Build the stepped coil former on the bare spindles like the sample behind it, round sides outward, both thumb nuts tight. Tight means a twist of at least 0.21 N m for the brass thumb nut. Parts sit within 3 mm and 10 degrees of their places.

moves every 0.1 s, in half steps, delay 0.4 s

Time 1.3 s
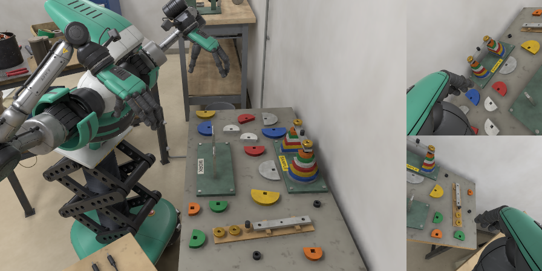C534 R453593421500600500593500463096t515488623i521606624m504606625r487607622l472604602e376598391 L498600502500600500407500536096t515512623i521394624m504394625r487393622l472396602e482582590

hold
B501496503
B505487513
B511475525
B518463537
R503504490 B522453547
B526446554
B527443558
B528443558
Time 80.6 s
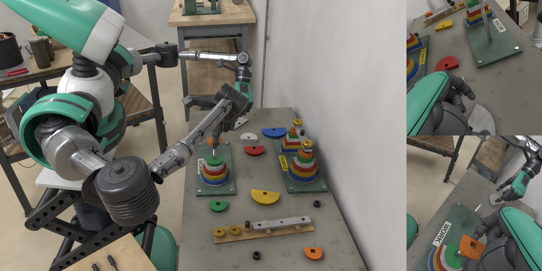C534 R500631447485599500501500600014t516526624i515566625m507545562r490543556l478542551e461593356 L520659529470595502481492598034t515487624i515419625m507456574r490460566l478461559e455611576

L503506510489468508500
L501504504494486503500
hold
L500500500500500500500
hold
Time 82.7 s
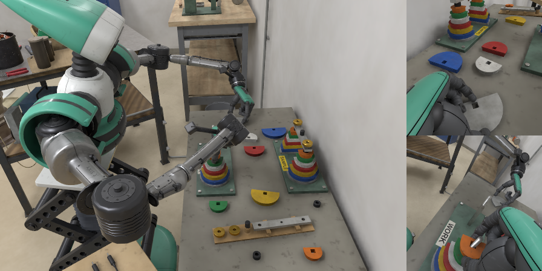C534 R499644447482598513501487599014t516527624i515567625m507545562r490543555l478542551e458601353 L525668536464585461427500568030t516485624i515423625m507456574r490460566l478461559e445615582

R531480492t499494501 Lt499499500i500502500
R555472474e514488512 L500502498t499494499i501508499m500500499r500500499l501500499
R568476452t500499500e512488511 L500496498t499489498i501514498m500500497r500500497l501500497
R563488419498504498500m500499502r500499501l500499501e491494493 L498490500t500485497i502516496
R546498393497510496500m500499506r500499502l500500503e470500474 L498484500m500500497r500500497
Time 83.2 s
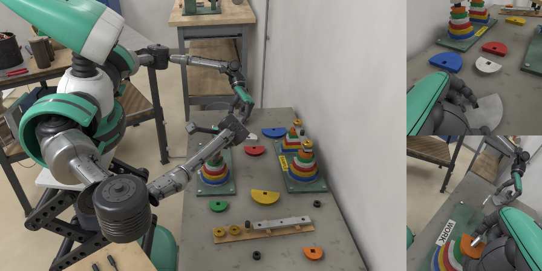C534 R499645447482598512501488599016t517527624i516570625m507545562r490543555l478542551e458601353 L525668536464585461427500568026t516482625i515425626m507456574r490460566l478461559e445615582

R529504375495520493500m500500507r500498506l500499504e446498457 L498480498t500489498i501511498m500500497r500500497l501499497
R518512368493528491500m500500506r500499504l501498506e435500453 L498482498t500490499i500509499m500500497
R514516367490532489500i500501500m500500506r500498507e427498454 L500480500t500489498i500511498m500500497r500500497
R512524367489532491500t499500500r500499505l501499502e434502463 L500484502t501488498i501513498m500500497r500500497l500500498
R512532371487532492500r500499504l500500502e435502469 L500484502t501486498i502514497m500500497l500500498
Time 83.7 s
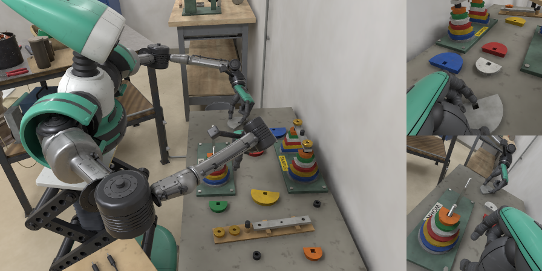C534 R515640431483598512504488599020t516522624i515571626m507544565r490542556l478542552e457599353 L525666536464585461427500568026t515483625i516426625m507456571r490460563l479461557e444614583

R513544375487532492500m499500502r500500502 L500486500t501485497i502516496m500500497r500499497l500500498
R509556392489530493500 Lm500500497l500499498
R508560412491526493500l501500501 Lm500499498
R506554441491520495500 Lt501484497r499499499
R504538467494514497500l501499501
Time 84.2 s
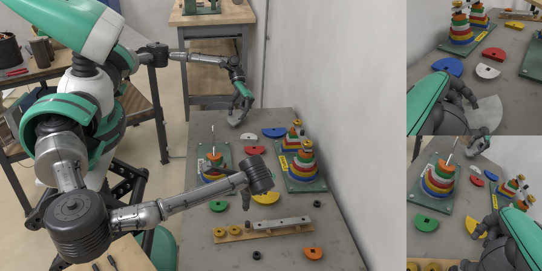C534 R519644400493599509528494596020t515522624i515572626m507544573r490540564l478540557e440600342 L524662535464585461427500568026t515482625i515426626m507456567r490460559l479460553e444613583

R500520486
Li502515497r500498499l500499500
hold
R500498502
hold
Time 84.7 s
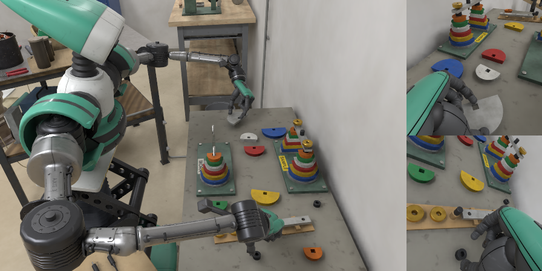C534 R522659376500600501550500587021t515522624i516572626m506544574r490540566l479539559e432602339 L524661535464585461427500568027t515483625i515427625m507455563r490459556l479459551e444613583

hold
hold
R500498502
hold
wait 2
L497486494
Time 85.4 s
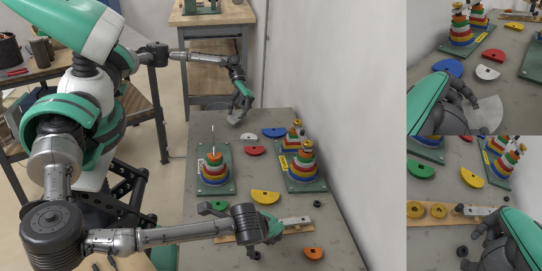C534 R522660376500600500550500586021t515522624i516572626m506544574r490540566l479539560e432602339 L524661535464585461427500568027t515483624i515427625m507455563r490457556l478458551e444613583

L492472485
L481460466500504500500
L472456445500512500500
L466454428500524502500
L462452418500534502500e530492486
L464448416500540502500e541490478
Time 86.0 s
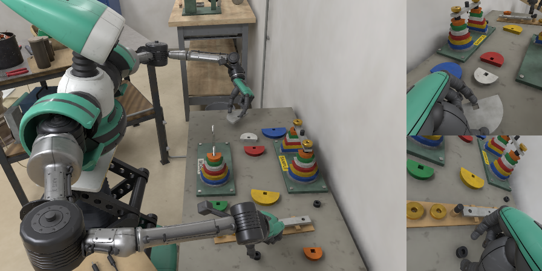C534 R522660376500600500550500586021t515522624i516572626m506544574r490540566l479539560e432602339 L524659534464585461427500568027t515483624i515427625m507455563r490457556l478458551e443612584

L464444416500542502500
L462440418500544502500
L463438420500544502500
L463440420500542502500
L463446420500540502500
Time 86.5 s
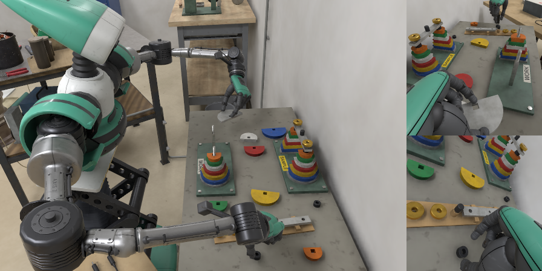C534 R522660376500600500550500586021t515522624i516572626m506544574r490540566l479539560e432602339 L515645514454584473447499585027t515483624i515427625m507455563r490457556l478458551e448610581

L466464426502536502500e549488449
L469482434502532502500e540490454
L477496451500522500500
L483506468500514500500
L492504485500508500500
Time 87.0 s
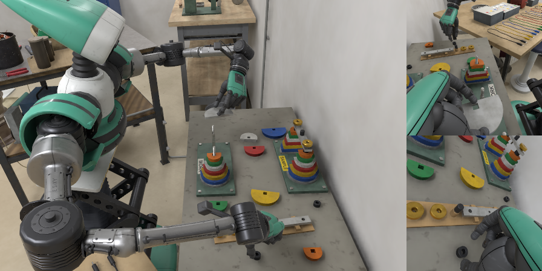C534 R522660376500600500550500586021t515522624i516572626m506544574r490540566l479539560e432602339 L505631493446584492483498598027t515483624i515427625m507455563r490457556l478458551e462608570

hold
L500500500498500500500
hold
R500502500
R502512500 L503502495502498502500
